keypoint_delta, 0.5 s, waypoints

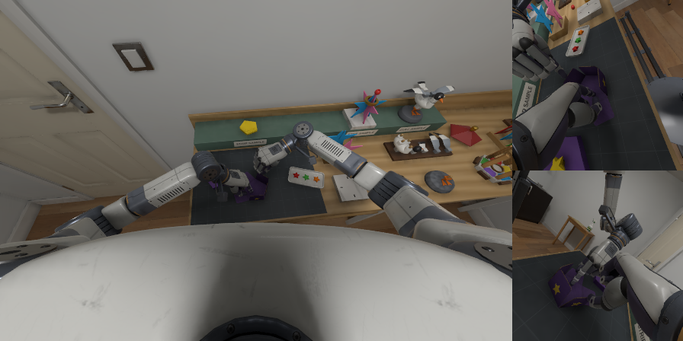R 10 597 299, -45 86 -23, -76 -51 -40, 4, tips 14 22 124, 20 42 64, 5 40 64, -10 37 59, -21 38 54. L -73 648 229, -13 97 -20, -91 -20 -37, 0, tips 26 -73 104, 16 -106 124, 5 -40 64, -10 -38 59, -21 -38 54. Base. Head 0 62. Camera 670, 0 89 46, 100 0 0

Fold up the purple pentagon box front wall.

R487530476501500498495494495t501500500i500500501m500500500r500499501l501500500 L500504501497499498497500498t500500500i500501501m500500500r500500500l500501500 B500500500
